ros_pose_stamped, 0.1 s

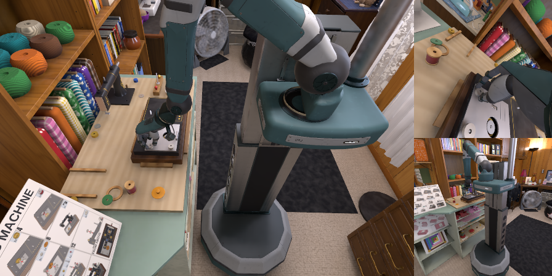R 22 -462 964, 0 -2 -100, -15 -99 2, 0, tips 3 38 124, 24 59 125, 7 44 70. Base. Camera 545 -262 1606, -66 1 -75, -2 100 2
pose: {position: {x: 0.0217, y: -0.4616, z: 0.9639}, orientation: {x: 0.997, y: -0.077, z: 0.000, w: 0.010}}
gripper: {position: 0.0000}
thumb: {thumb_x: 0.0034, thumb_y: 0.0376, thumb_z: 0.1242}
index: {index_x: 0.0242, index_y: 0.0585, index_z: 0.1252}
middle: {middle_x: 0.0067, middle_y: 0.0436, middle_z: 0.0698}
base: {forward: 0.0000, left: 0.0000, turn_left: 0.000}

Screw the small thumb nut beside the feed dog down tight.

pose: {position: {x: 0.0209, y: -0.4615, z: 0.9639}, orientation: {x: 0.997, y: -0.079, z: -0.001, w: 0.010}}
thumb: {thumb_x: 0.0177, thumb_y: 0.0488, thumb_z: 0.1204}
index: {index_x: 0.0189, index_y: 0.0475, index_z: 0.1204}
middle: {middle_x: 0.0067, middle_y: 0.0435, middle_z: 0.0699}
base: {forward: 0.0001, left: 0.0000, turn_left: 0.000}
